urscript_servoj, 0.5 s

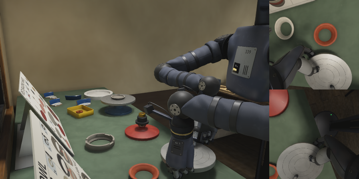R joints 68 3 -96 112 60 -88 -120, 341 115 44, 46 54 -71, -45 -54 -71, 25, tips 15 26 125, 24 68 126, 6 64 125, -10 40 66, -22 39 59. L joints 54 57 -67 109 78 -88 98, 427 216 45, -45 -54 -71, -45 -54 71, 28, tips 15 -25 125, 24 -69 126, 6 -67 125, -10 -40 66, -22 -39 59. Torso joints 677. Base. Camera 644 800 434, -12 -96 -24, -99 12 0
servoj([1.1955, 0.0520, -1.6754, 1.9605, 1.0534, -1.5350, -2.0903]) # right
rq_move(188) # right
set_thumb([0.015, 0.026, 0.125]) # right
set_index([0.024, 0.068, 0.126]) # right
set_middle([0.006, 0.064, 0.125]) # right
set_ring([-0.010, 0.040, 0.066]) # right
set_little([-0.022, 0.039, 0.059]) # right
servoj([0.9479, 0.9916, -1.1622, 1.8940, 1.3577, -1.5355, 1.7064]) # left
rq_move(180) # left
set_thumb([0.015, -0.025, 0.125]) # left
set_index([0.024, -0.069, 0.126]) # left
set_middle([0.006, -0.067, 0.125]) # left
set_ring([-0.010, -0.040, 0.066]) # left
set_little([-0.022, -0.039, 0.059]) # left
set_torso([0.677])
set_base([0.000, 0.000, 0.0000])

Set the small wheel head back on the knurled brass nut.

servoj([1.2357, 0.0489, -1.6266, 1.9937, 1.1086, -1.5776, -2.0759]) # right
rq_move(254) # right
set_thumb([0.017, 0.047, 0.118]) # right
set_index([0.022, 0.058, 0.123]) # right
set_middle([0.006, 0.053, 0.122]) # right
set_ring([-0.010, 0.040, 0.063]) # right
set_little([-0.021, 0.040, 0.057]) # right
servoj([0.9874, 1.0005, -1.1346, 1.9255, 1.3987, -1.5893, 1.7270]) # left
rq_move(198) # left
set_thumb([0.015, -0.029, 0.124]) # left
set_index([0.024, -0.069, 0.125]) # left
set_middle([0.006, -0.060, 0.125]) # left
set_little([-0.021, -0.039, 0.059]) # left
set_base([0.000, 0.000, 0.0004])
